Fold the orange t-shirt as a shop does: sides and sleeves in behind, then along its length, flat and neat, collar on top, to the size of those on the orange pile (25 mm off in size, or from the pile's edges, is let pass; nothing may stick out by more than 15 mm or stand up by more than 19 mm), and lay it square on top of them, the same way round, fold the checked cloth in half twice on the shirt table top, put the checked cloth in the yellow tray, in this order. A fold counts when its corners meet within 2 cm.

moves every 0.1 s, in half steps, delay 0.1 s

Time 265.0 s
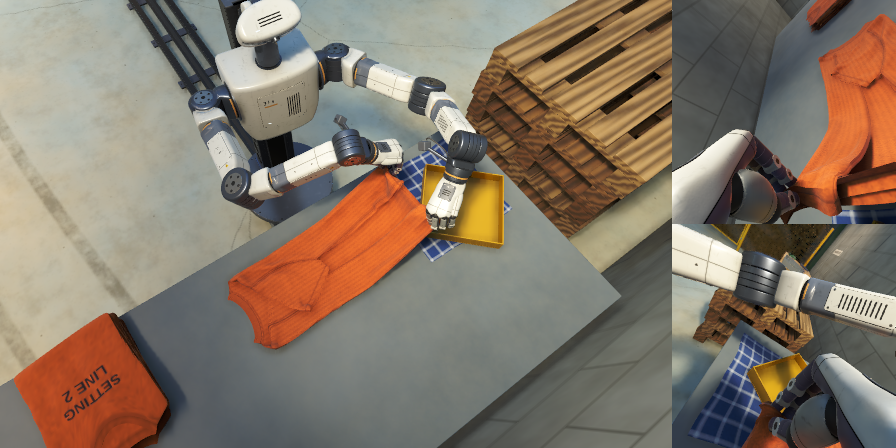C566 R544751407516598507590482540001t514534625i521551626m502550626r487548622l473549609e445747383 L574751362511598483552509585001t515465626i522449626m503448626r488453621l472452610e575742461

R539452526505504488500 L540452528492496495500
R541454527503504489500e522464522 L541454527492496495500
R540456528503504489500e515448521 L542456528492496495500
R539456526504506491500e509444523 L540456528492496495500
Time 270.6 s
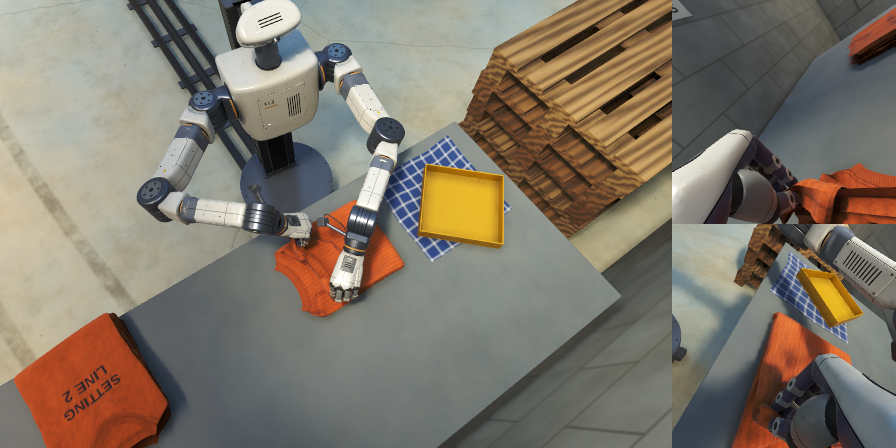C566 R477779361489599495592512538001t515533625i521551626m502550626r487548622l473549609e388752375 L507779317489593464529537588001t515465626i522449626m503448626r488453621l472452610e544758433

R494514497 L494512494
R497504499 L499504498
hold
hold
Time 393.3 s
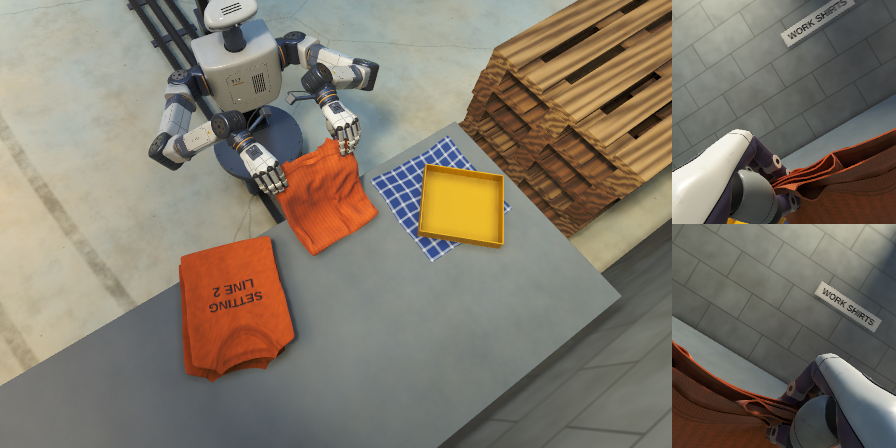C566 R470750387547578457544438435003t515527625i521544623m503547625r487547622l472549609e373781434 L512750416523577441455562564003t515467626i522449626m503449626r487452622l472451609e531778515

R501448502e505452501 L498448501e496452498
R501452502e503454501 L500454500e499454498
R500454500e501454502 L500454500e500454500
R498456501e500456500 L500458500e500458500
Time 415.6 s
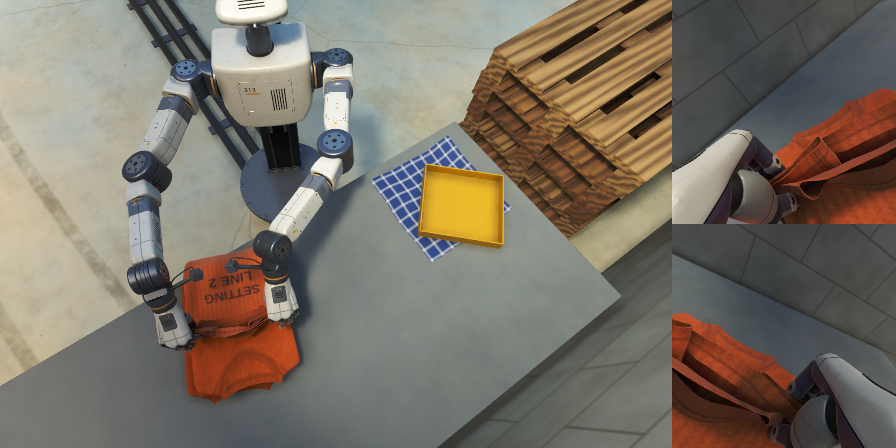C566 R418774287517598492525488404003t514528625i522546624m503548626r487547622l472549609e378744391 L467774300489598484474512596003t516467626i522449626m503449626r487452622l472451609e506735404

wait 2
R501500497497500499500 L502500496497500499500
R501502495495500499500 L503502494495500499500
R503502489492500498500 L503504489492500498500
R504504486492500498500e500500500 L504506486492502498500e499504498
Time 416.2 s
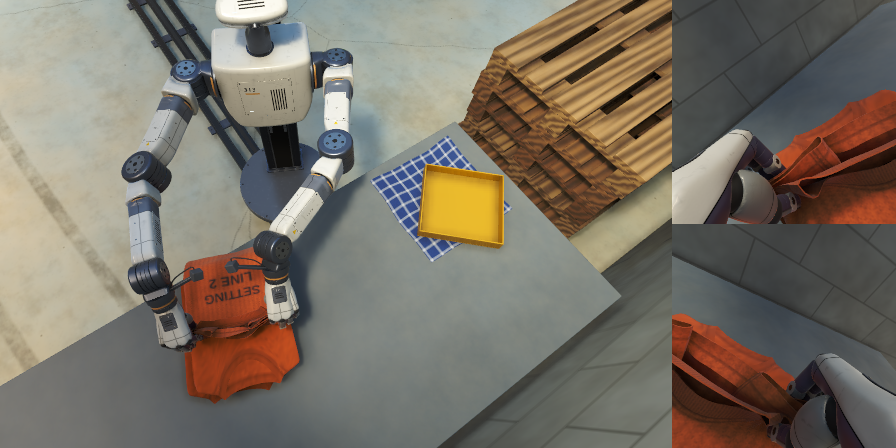C566 R418775286518598490525485404003t514528624i522546624m503548626r487547622l472549609e378745391 L467774299490598482474515595003t516467626i522449626m503449626r487452622l472451609e507736404

R506506483489500497500 L504506484489502497500
R505506481486500496500 L507506480486500496500
R504508479485500495500 L506508478486500496500
R503508477485502495500 L506510478486500496500
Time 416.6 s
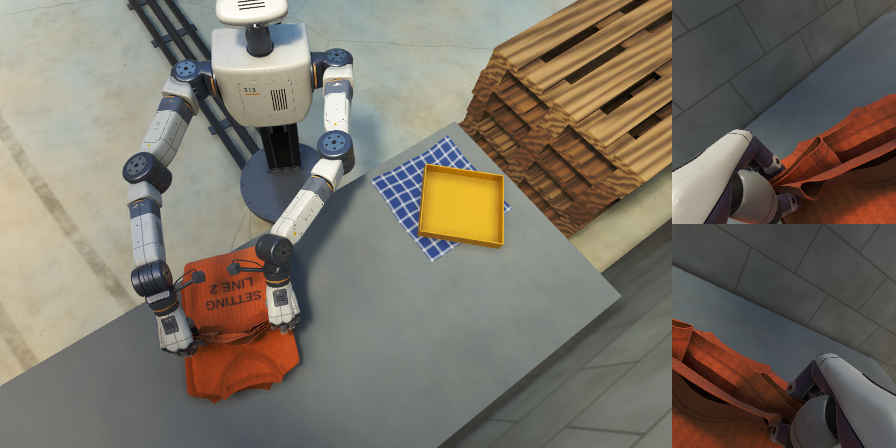C566 R419775283520596482525477406003t514528624i522546624m503548626r487547622l472549609e378746391 L468775295492596475475523594003t516467626i522449626m503449626r487452622l472451609e507737404

R506510478486502496500 L506508478485500497500
R507510480486500496500 L506510478485500497500
R508510479485500497500 L506510478485500497500e495524496
R506510478485500497500 L506510478486500496500e491526496
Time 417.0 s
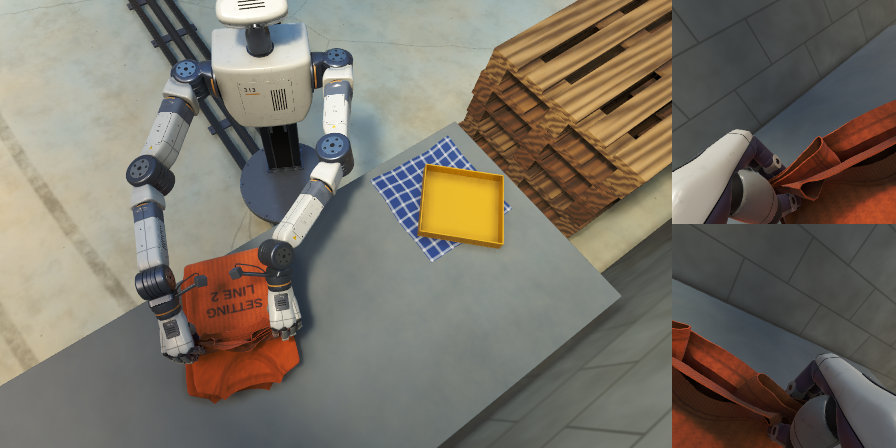C566 R420777278522594473524468408003t515528624i522546624m503548626r487547622l472549609e379749391 L469777291494594465476532591003t516467626i522449626m503449627r487452622l472451609e506739404

R506512478486500496500 L506510478485500495500e489522497
R504512479486500496500 L506512478485500495500e488522500
R505510481486500496500 L503512482486500496500
R504510484489500497500 L504510484490500499500
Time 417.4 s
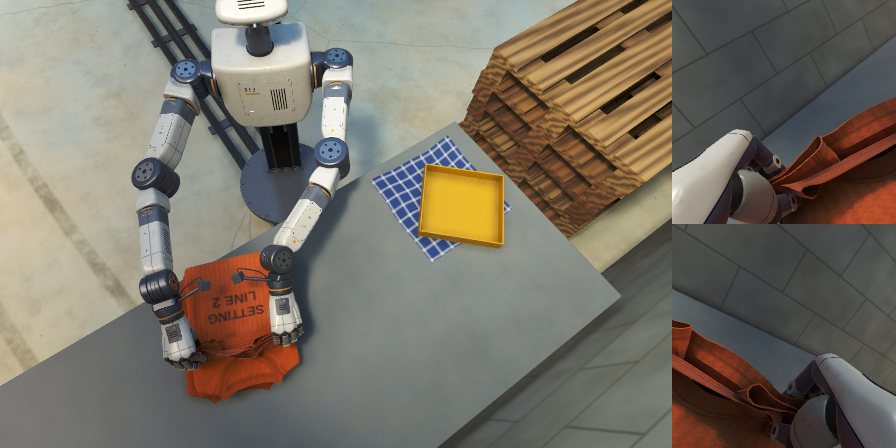C566 R421779274525590464523458412003t515529624i522547624m503548626r487547622l472549609e382752391 L471779286497590457477542588003t516467626i522449626m503449627r487452622l472451609e504744404

R502508487492500498500 L505506488492500498500
R501506490495500499500 L504506491495500499500
L501506495
hold
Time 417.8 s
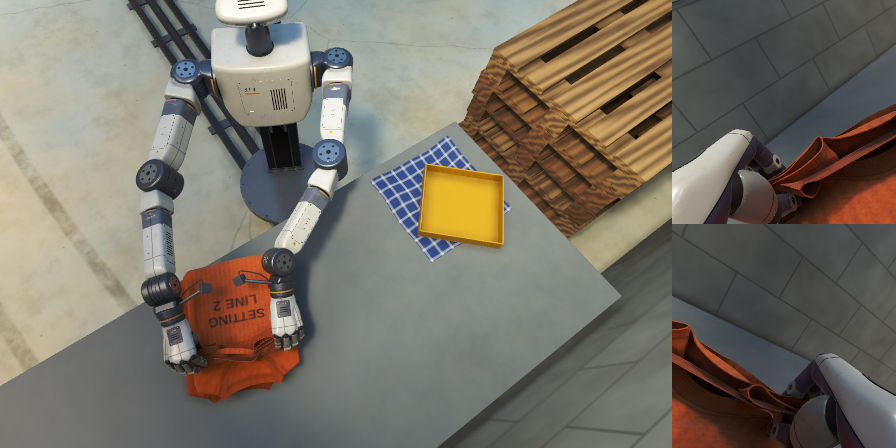C566 R422780271526588459522454414003t515529624i522547625m503548627r487547622l472549609e384753391 L471780284498588452477546586003t516467626i522448626m503449627r487452622l472451609e503746404

hold
hold
R501504497
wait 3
Li499504499m501498499r500496500l499497500
Li499496501m501496500
Li499496501m501496500r500496500l497493502
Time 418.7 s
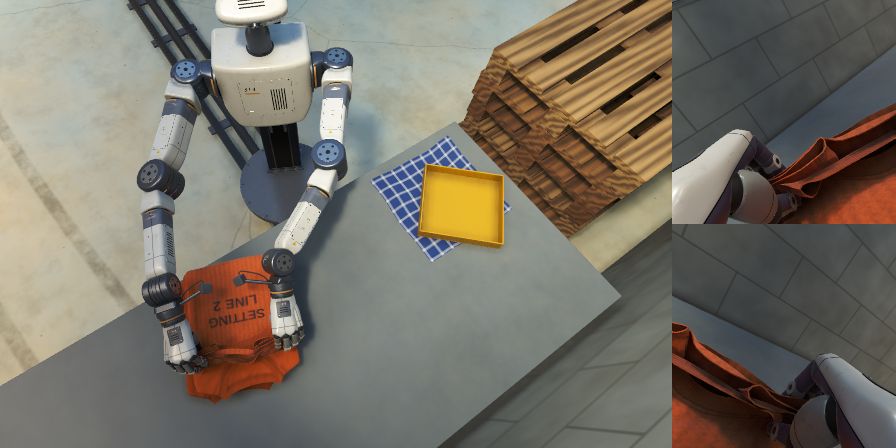C566 R422780271526588459522454414003t515529624i522547625m503548627r487547622l472549609e384753390 L471780284497588452477546586004t516466626i522448626m503447627r487451622l472451609e502746404

Li499495501m501495500r500491503l498493502
Li498495500m500494501r500491503l498493502
Li498495501m500493501r501491503l498492501
Li499495501m500493502r501491502l498492501
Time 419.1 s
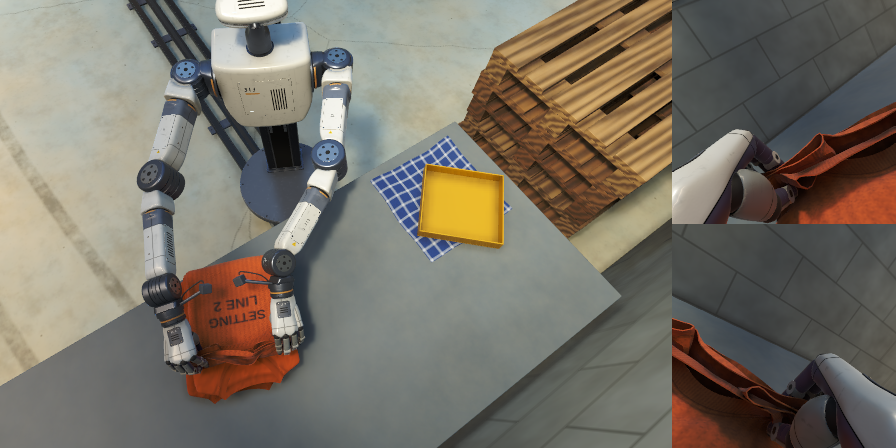C566 R422780271526588460522454414003t515529624i522547625m503549627r487547622l472549609e384753390 L471780284497588452477546586005t517456623i521436629m505437628r487441624l469443611e502746404

Li500496500m500493501r502491502l499492501
Li500495500m500493500r502491502l499492501
Li500492500m500494500r501491501l499492500
Li500491500m500494500r500491501l500492500
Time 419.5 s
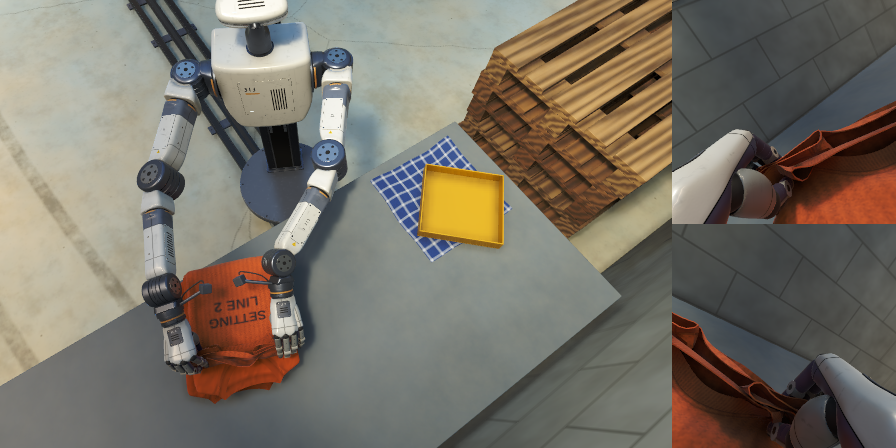C566 R422780271526588460522454414003t515529624i522547625m503549627r487547622l472549609e384753390 L471780284498588452477546586006t517448620i520427629m504427630r488430627l467433612e502746404

Li500491500m500493500r500493500l500492499
Li500491499m500493500r500493500l500492499
Ri500504501m501504500r500504500l499503500 Li500492499m500493500r500494499l501492499
Rl497507502 Lm500493500r500493499l501492499
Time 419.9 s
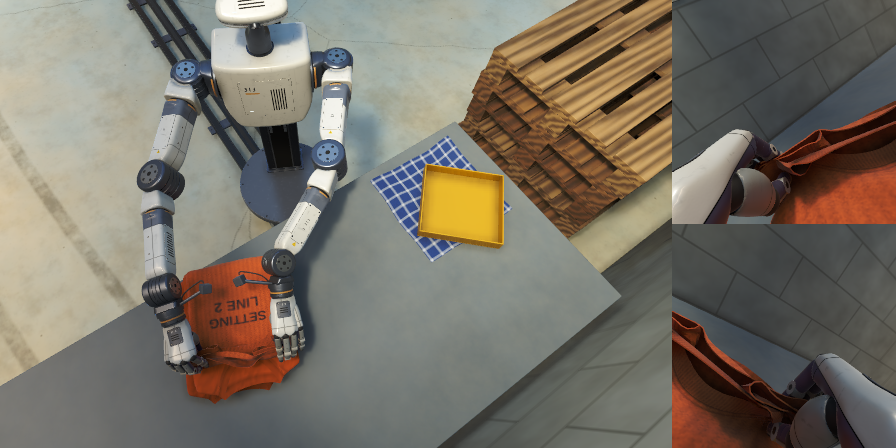C566 R422780271526588460522454414003t515529624i522547625m503549627r487547622l472549609e384753390 L471780284498588452477546586011t518442617i520415629m504418630r489420628l467423611e502746404

Ri499504501m501504500r500504500 Lm500493500r500493499l501492498
Ri499504501m501505500r500509503l498507502 Li500495499m500494499r500493499l501492498
Ri499504501m501505500r500509503l498507501 Li500495499m500494499r500493499l502492498
Ri499504501m501505501r501509503l498508501 Li500495499m500494499r499493499l502492497
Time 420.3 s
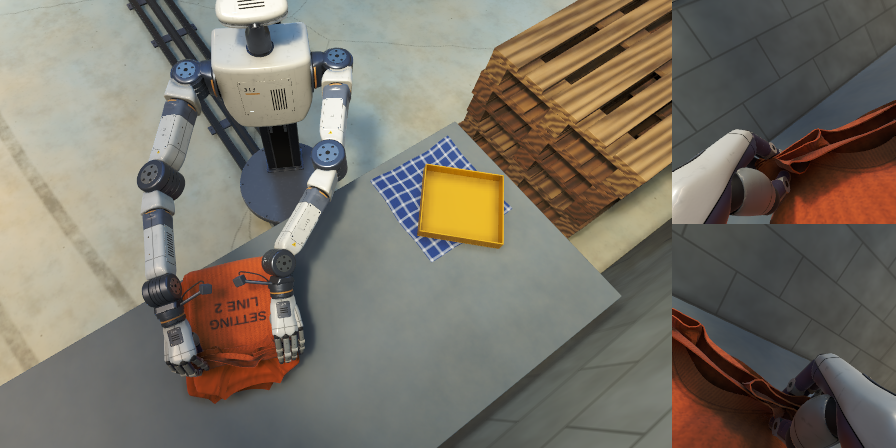C566 R422780271526588459522454414004t515536623i522554627m504556628r487554623l469556611e384753390 L471780284498588452477546586016t518441616i520410628m504410630r489411627l468413610e502746404

Ri498504501m500506501r501509502l498508501 Li500495499m500493499r499493499l502492497
R500500500i498505501m500507501r502509502l499508501 Li500495499m500494499r499493498l503495498
Ri499506501m500506501r501509502l499508500 Li501495499m500494499r500494498l503496498
Ri500506501m500506501r501509501l499508500 Li501495499m500494499r500494498l502495497
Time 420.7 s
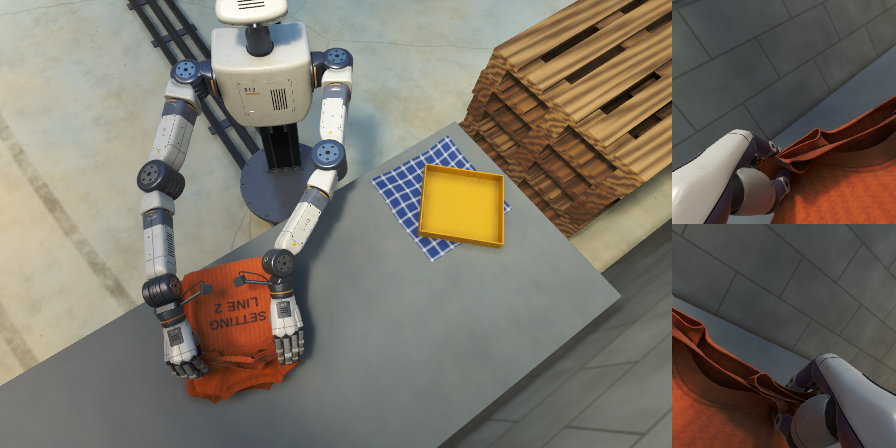C566 R422780271526588459522454414005t516544621i520563628m504565629r488566626l467566612e384754391 L471780284498588452477546586021t518440616i520406627m504402629r488403625l471404607e502746404

Ri500506501m500507501r500508501l500508500 Li501494498m500494498r500493498l500494497
Ri500506500m500506500r500507500l500508499 Li500494498m500495498r500493498l499493496
Ri500506500m500506500r500507500l500508499 Lm500495498r500494498
Ri500509500m500506500r500506500l501508499 Li500496499m500495498r500495498l499497498
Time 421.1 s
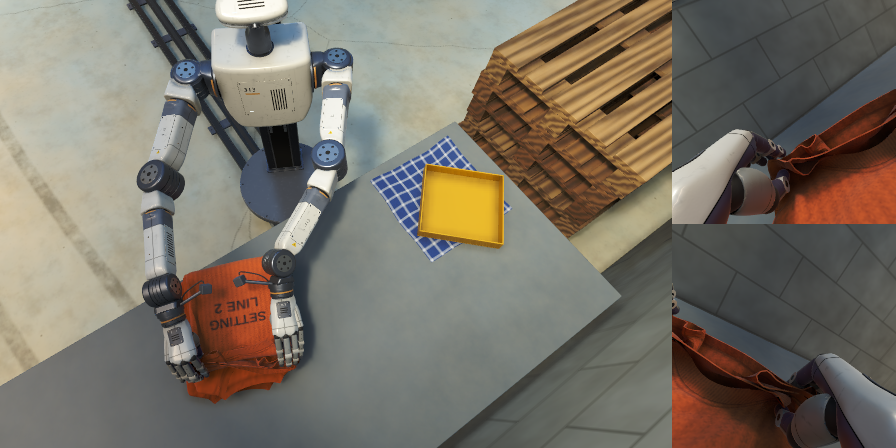C566 R422780271526588459522454414008t517549618i520571629m504573630r489576628l466576612e384754391 L471780284498588452477546586027t518440616i521401626m504395627r488395623l472397603e502746404

Ri500509500m500507500r500507500l501508498 Li500496499l499497498
Ri500509500m500507500r500506499l501508498 Li500495498
Ri501509499m500507500r500506499l502505499 Li500494498
Ri501508499m500507500r500506499l503504499
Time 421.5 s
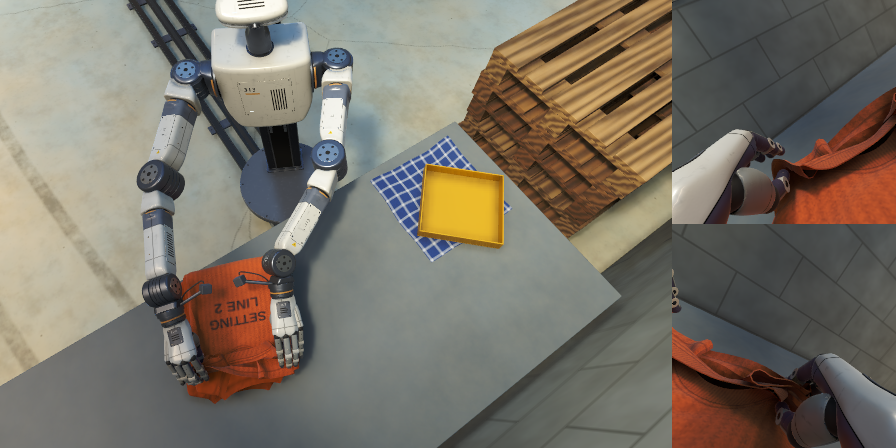C566 R422780271526588459522454414015t517551617i520582629m504581630r489584628l468584611e384754391 L471780284498588452477546586031t518440616i521397625m504391625r488390621l472398603e502746404

Rm500507499r499507499l502506498
Ri500504499m500506499r499507499l502507497 Li500497499
Ri500504499m500506499r499506499l503506498
Rm500507499r500506498l503505498
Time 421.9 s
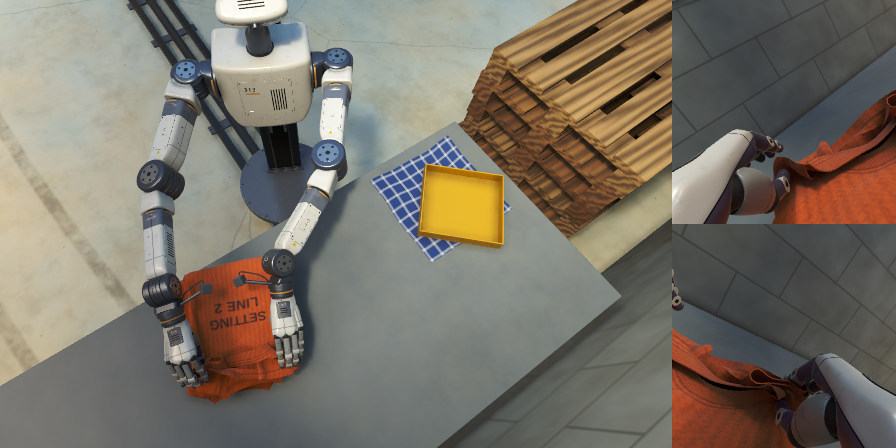C566 R422780271526588459522454414021t517551617i521586629m504589630r488592626l470592609e384754391 L471780284498588452477546586033t518440616i521393624m504391625r488390621l472398603e502746404

Rm500507499r500506498l502504498
Rm500507499r500506498l501506497
Rm500507499r500507498l500504498
Rm500506498r500507498l500504498
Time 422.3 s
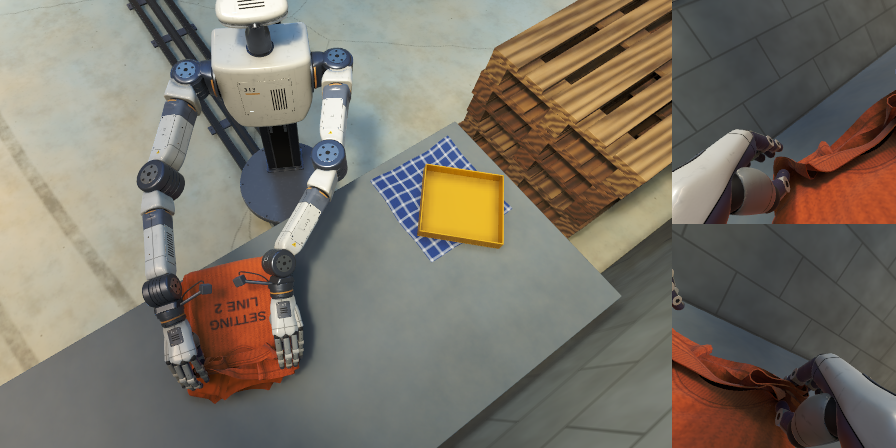C566 R422780271526588459522454414025t517551617i520585629m504598628r488599624l473595607e384754391 L471780284498588452477546586034t518440616i521392623m504391625r488390621l472398603e502746404

Rm500506498r500507498l499504498
Rm500506498r499506498
Rm500507498
Rl499503498
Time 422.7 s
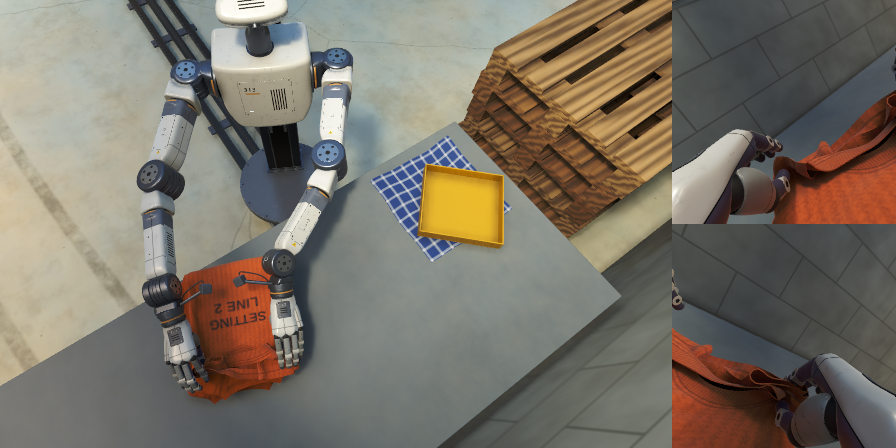C566 R422780271526588459522454414029t517551617i520585629m504605626r488607622l473599605e384754391 L471780284498588452477546586034t518440616i521392623m504391625r488390621l472398603e502746404

Rl499503498
hold
Rm500508498r499509497l499503499
hold
hold
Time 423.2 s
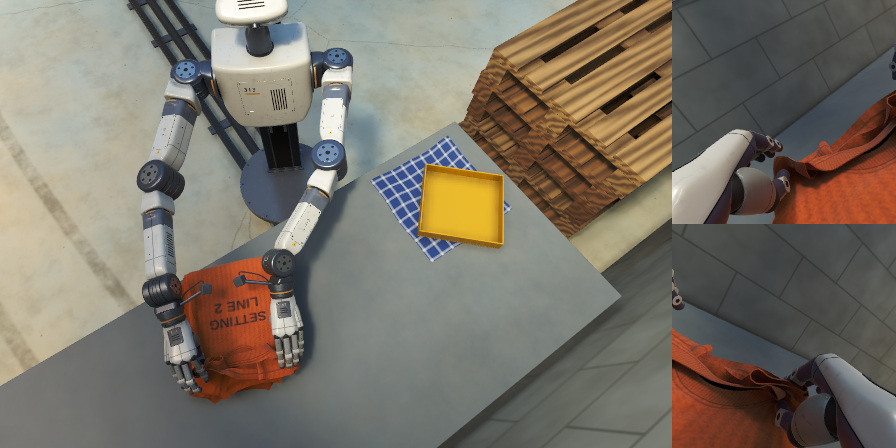C566 R422780271526588459522454414032t517551617i520585629m504611625r487611621l473599605e384754391 L471780284498588452477546586034t518440616i521392623m504391625r488390621l472398603e502746404

Rm500504499l499505497
Rl499505497
Rr500500499l499506497
Rl499504497
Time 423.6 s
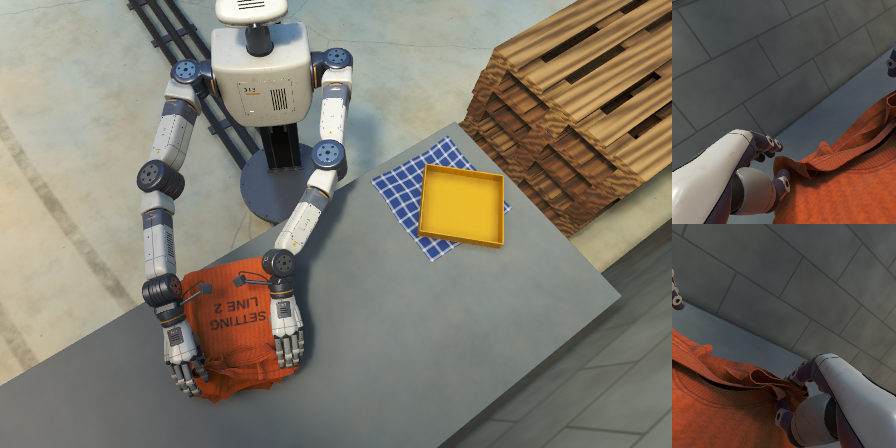C566 R422780271526588459522454414036t517551617i520585629m504619623r486618618l471605602e384754391 L471780284498588452477546586034t518440616i521392623m504391625r488390621l472397603e502746404

hold
hold
hold
R500494500t498460508i501509497m500476503r502476504l501491505
R500488500t498445508i501516497m500483503r502484504l501496503
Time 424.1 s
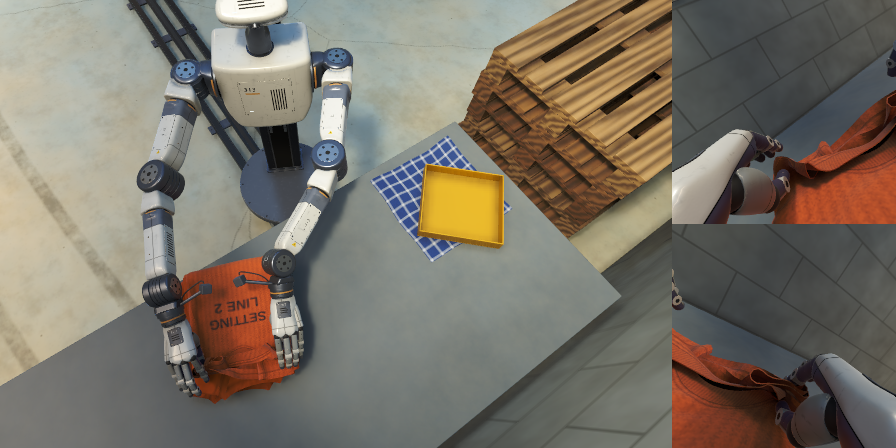C566 R422780271526588459522454414036t517551617i520585629m504620623r486618617l471606601e384754391 L471780284498588452477546586034t518440616i521392623m504391625r488390621l472397603e502746404

R500482500t499449506m500487502r501489503
R500480500t499469499i500509498m500499500
R500482500t500481496
R500486500t500487496
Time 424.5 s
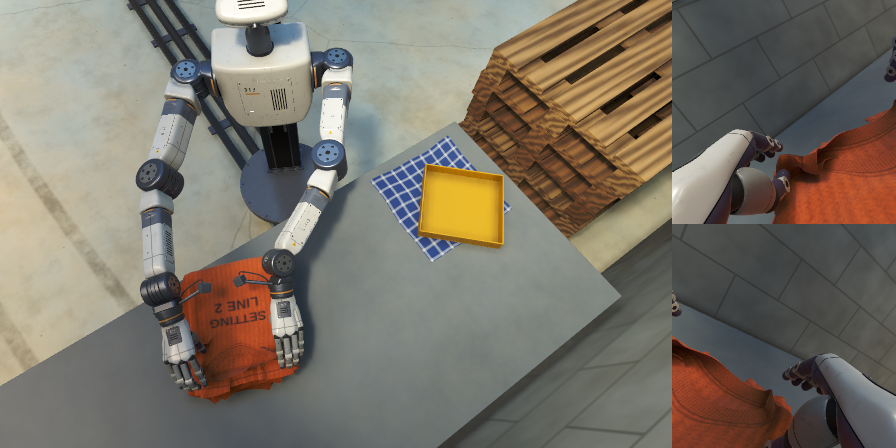C566 R422777271526588459522454414088t515499626i521601626m504602626r488602621l472600605e384752390 L471780284498588452477546586034t518440616i521392623m504391625r488390621l472397603e502746404

R500486500t500491497
R500488500t500499500
Rt500504501
Rt500505502
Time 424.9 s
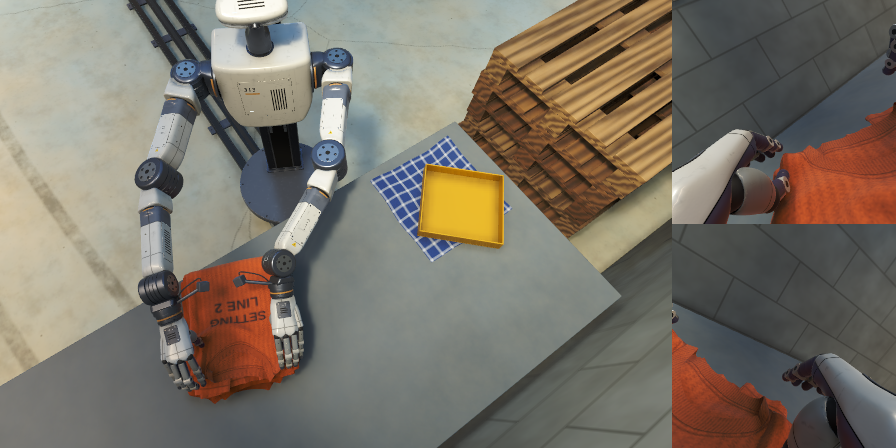C566 R422774271526588459522454414096t515486622i521599626m504602625r487603622l472600605e384751390 L471780284498588452477546586034t518440616i521392623m504391625r488390621l472397603e502746404

Rt500504501
hold
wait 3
R500502500
R500504500497500499500
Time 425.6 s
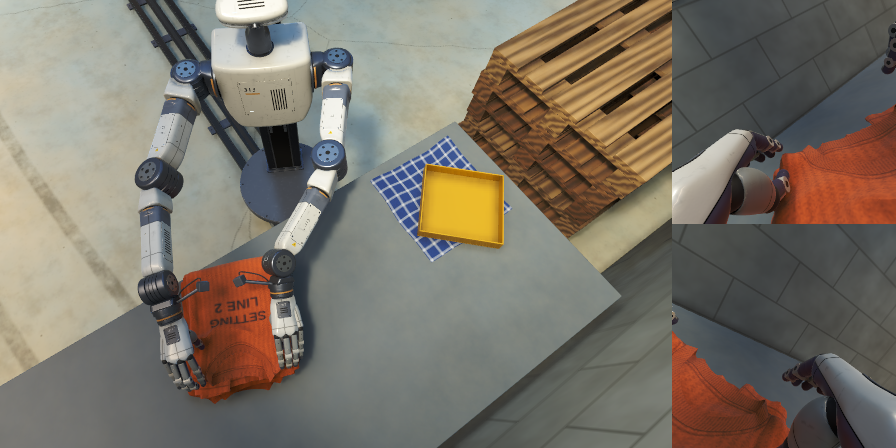C566 R422774271526588459522454414093t515492624i521599626m504602625r487603622l472600605e384750390 L471780284498588452477546586034t518440616i521392623m504391625r488390621l472396603e502746404

R502508499
R501510497495500499500
R501508497492502498500 Ll500498499
R500504496489502497500
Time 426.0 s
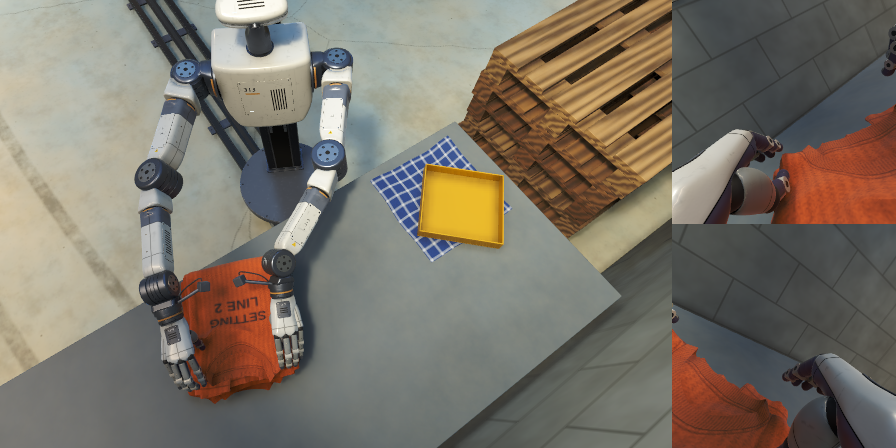C566 R422775271526587457522452415093t515492624i521599626m504602625r487603622l472600605e384752390 L471780284498588452477546586034t518440616i521392623m504391625r488390621l472396603e502746404

R502500492486500496500
R503498489484500496500
R503498489484500496500
R503496489484500496500
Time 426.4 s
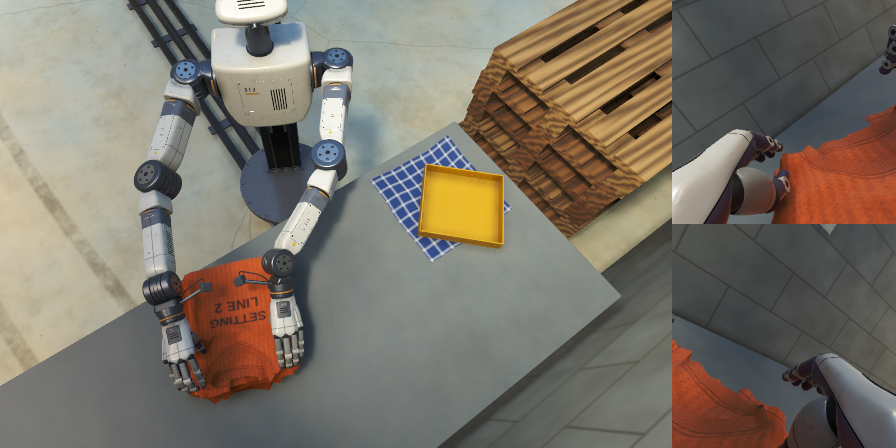C566 R423775269528582450520444420093t515492624i521599626m504602625r487603622l472600605e382755391 L471780284498588452477546586034t518440616i521392623m504391625r488390621l472394602e502746404

R504498491484500496500
R502498492484500496500
R502498492484500496500
R502498492484500496500
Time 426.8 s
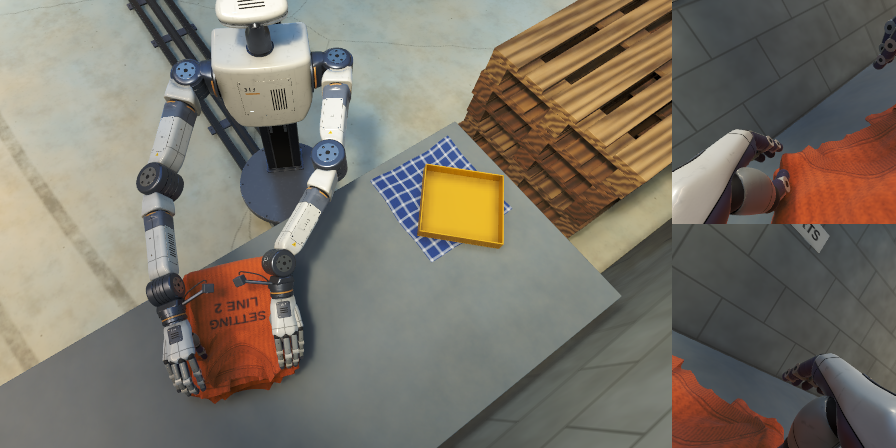C566 R423774267530575441518434427094t515492624i521599626m504602625r487603622l472600605e382758391 L471780284498588452477546586034t518440616i521392623m504391625r488390621l472394602e502746404

R503498494482500497500
R501498495481500495500
R501500495485500495500
R500500493488500495500
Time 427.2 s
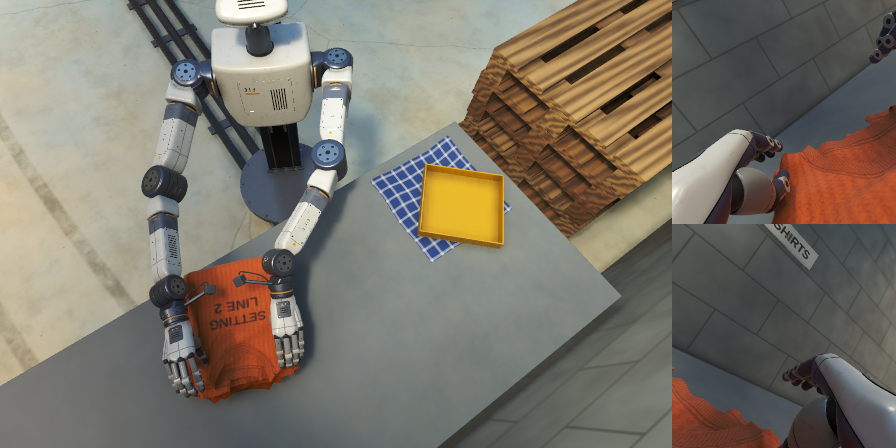C566 R424773265533566432517425435094t515492624i521599626m504602625r487603622l472600605e384763392 L471780284498588452477546586034t518440616i521392623m504391625r488390621l472394602e502746404

R500500496490500499500
R501502497493500500500t500501500
hold
Rt499502500
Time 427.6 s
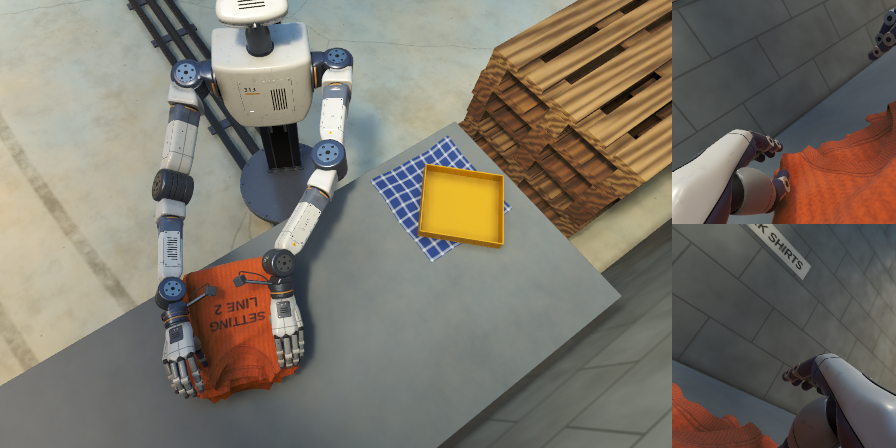C566 R424773264534561428515421440093t515492624i521599626m504602625r487603622l472600605e388767392 L471780284498588452477546586034t518440616i521392623m504391625r488390621l472394602e502746404

Rt499503500
Rt499504501
hold
hold
hold
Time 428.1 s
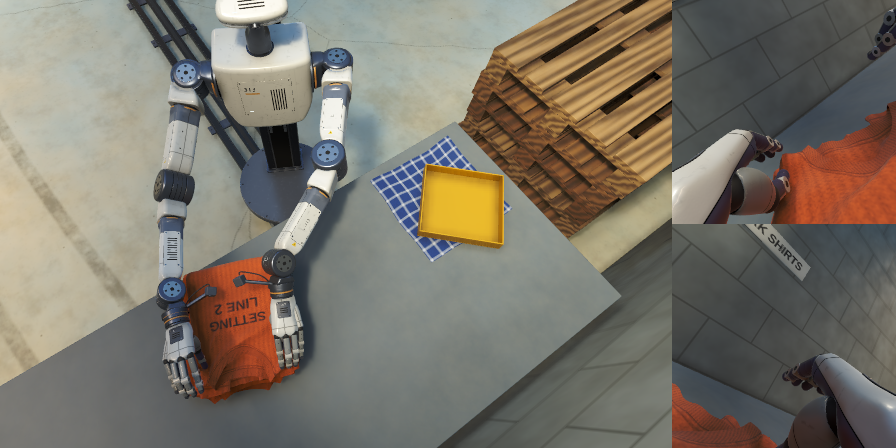C566 R424773264534560428515421441089t515496625i521600626m504602625r487603622l472600605e388767392 L471780284498588452477546586034t518440616i521392623m504391625r488390621l472394602e502746404

Rt501500500
hold
L501502497497500499500
L502502496495498499500
L503504494492498498500
L505504492489500497500
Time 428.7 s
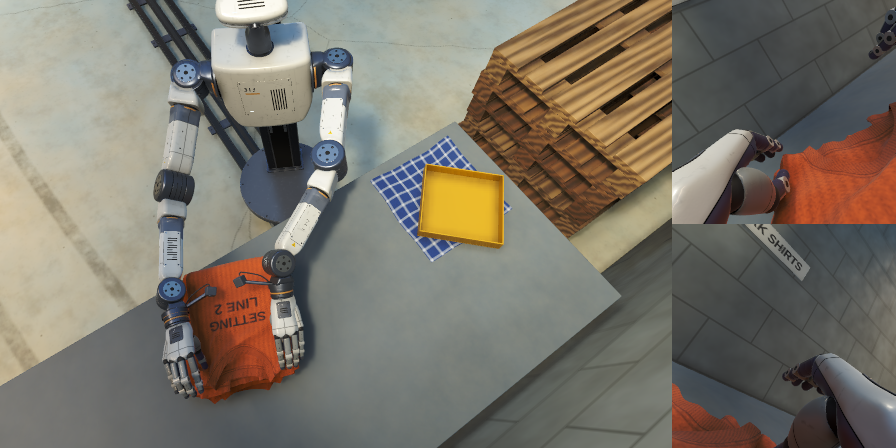C566 R424773264534560428515421441089t515496625i521600626m504602625r487603622l472600605e388767392 L471780283498587450477548584034t518440616i521392623m504391625r488390621l472394602e502747404

L507506491486500496500
L508506490484500496500
L507506489484500496500e504524502
L506506490484498496500
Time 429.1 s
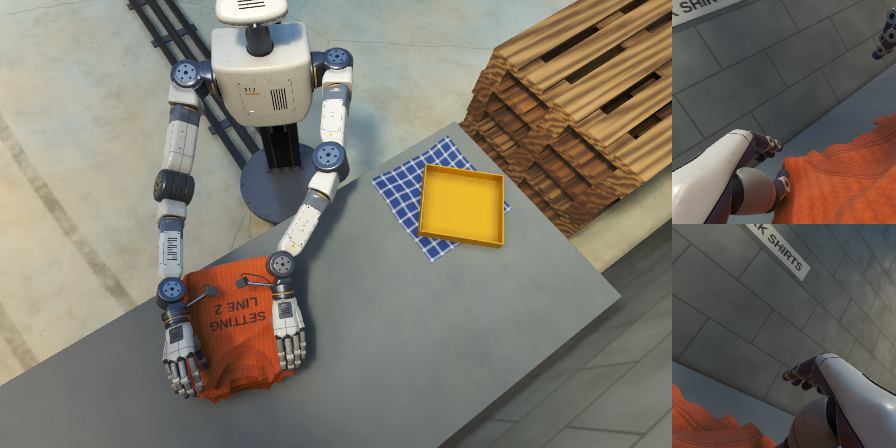C566 R424773264534560428515421441089t515496625i521600626m504602625r487603622l472600605e388767392 L473781281501581442479557579034t518440616i521392623m504391625r488390621l472394602e503749404

L506506490482498497500
L505504488482500497500
L505504488482500497500
L504502491484500496500
